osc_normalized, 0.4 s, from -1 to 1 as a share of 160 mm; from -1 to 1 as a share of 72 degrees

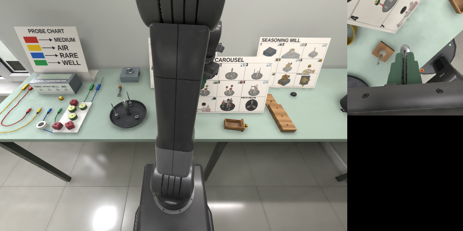R 447 -126 1077, 0 -1 -100, -70 -71 1, 5. Base. Head 0 50. Camera -92 0 1506, 64 0 -77, 0 -100 0

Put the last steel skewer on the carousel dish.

[-0.050, 0.603, 0.002, 0.000, 0.000, 0.000, 1.00, 0.000, 0.000, 0.000, 0.000, 0.000]
